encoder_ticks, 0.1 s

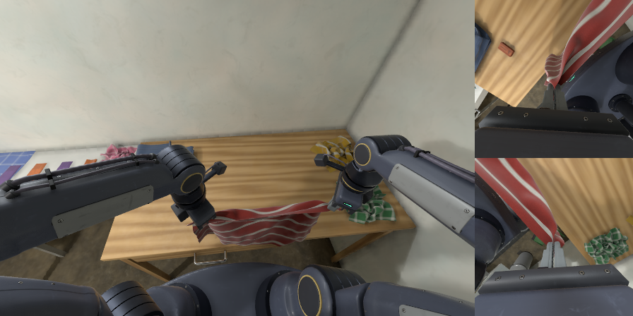R joints 8 -17 1 125 -21 68 -56, 275 -301 1115, 2 1 -100, 82 -57 1, 3. L joints -39 4 6 123 -17 67 -1, 274 73 1116, 2 0 -100, -81 -58 -2, 2. Torso joints 586. Base. Head -6 49. Camera 64 -8 1598, 65 -6 -76, -10 -100 0
2144,1858,2060,3472,1814,2827,1411,3,1604,2098,2111,3450,1850,2806,2033,2,586,0,0,2048,1984,2603

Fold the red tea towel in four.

2152,1898,2052,3494,1797,2775,1424,2,1620,2132,2098,3470,1842,2756,2025,0,586,0,0,2048,1984,2603
